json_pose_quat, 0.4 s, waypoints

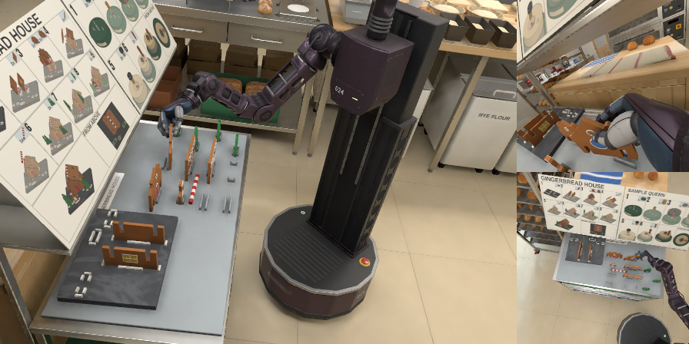R 635 -218 135, 52 71 -48, 78 -62 -6, 3, tips 12 30 105, 21 45 106, 5 47 105, -8 35 48, -18 34 43. Base. Camera 1192 651 855, -57 -52 -63, -74 67 11
{"arm": {"position": [0.635, -0.218, 0.135], "rotation": [0.247, -0.781, -0.361, -0.446], "gripper": 0.003, "thumb": [0.012, 0.030, 0.105], "index": [0.021, 0.045, 0.106], "middle": [0.005, 0.047, 0.105], "ring": [-0.008, 0.035, 0.048], "little": [-0.018, 0.034, 0.043]}, "base": [0.000, 0.000, 0.000]}

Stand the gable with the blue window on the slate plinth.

{"arm": {"position": [0.669, -0.127, 0.183], "rotation": [0.283, -0.781, -0.357, -0.427], "gripper": 0.000, "thumb": [0.014, 0.043, 0.101], "index": [0.019, 0.039, 0.104], "middle": [0.005, 0.043, 0.103], "ring": [-0.009, 0.036, 0.047], "little": [-0.018, 0.035, 0.043]}}
